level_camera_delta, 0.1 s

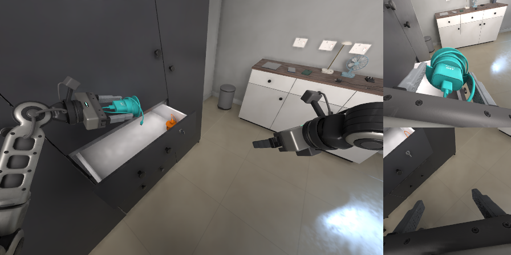R 243 304 278, -20 79 58, 94 0 33, 94. L -241 264 398, 65 35 68, 59 34 -73, 78. Base. Head 6 42. Camera 624, 0 67 74, 100 0 0

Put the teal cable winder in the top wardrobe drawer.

R500499499500500500500 L500499499500500500490 B526500505 E500500
